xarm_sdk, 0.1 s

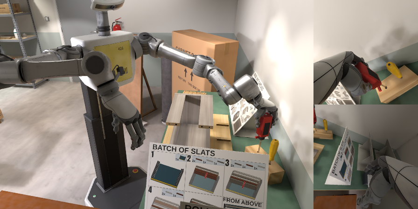R 651 -288 1108, -18 0 -98, 97 17 -17, 79, tips 11 3 134, 24 99 136, 7 98 136, -11 100 132. L 829 313 962, -4 9 -100, -51 -86 -5, 35, tips 15 -26 133, 29 -77 136, 9 -78 136, -11 -69 132. Base. Camera 1158 -597 1509, -68 58 -45, 66 75 -3
right.set_servo_cartesian([651.2, -288.0, 1108.4, -169.9, -2.0, 99.6])
right.set_gripper_position(649)
right.move_thumb(10.9, 3.4, 133.8)
right.move_index(24.5, 99.0, 135.7)
right.move_middle(6.7, 98.5, 135.7)
right.move_ring(-10.8, 100.0, 131.8)
left.set_servo_cartesian([828.5, 312.9, 961.7, -176.9, 4.7, -30.4])
left.set_gripper_position(287)
left.move_thumb(14.6, -26.1, 133.3)
left.move_index(29.3, -76.7, 136.0)
left.move_middle(8.5, -77.9, 136.1)
left.move_ring(-11.5, -68.5, 131.7)
base.move(0.0, 0.0, 0.0)

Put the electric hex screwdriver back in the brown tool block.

right.set_servo_cartesian([650.8, -287.9, 1108.6, -170.0, -1.9, 99.6])
right.set_gripper_position(647)
right.move_thumb(11.2, 3.2, 133.8)
right.move_index(24.5, 98.9, 135.7)
right.move_middle(6.8, 98.4, 135.6)
right.move_ring(-10.9, 100.6, 131.8)
left.set_servo_cartesian([828.6, 313.0, 958.7, -176.9, 4.7, -30.4])
left.set_gripper_position(164)
left.move_thumb(14.6, -76.1, 109.2)
left.move_index(22.3, -44.9, 124.0)
left.move_middle(6.8, -58.8, 129.5)
left.move_ring(-11.5, -67.5, 130.7)
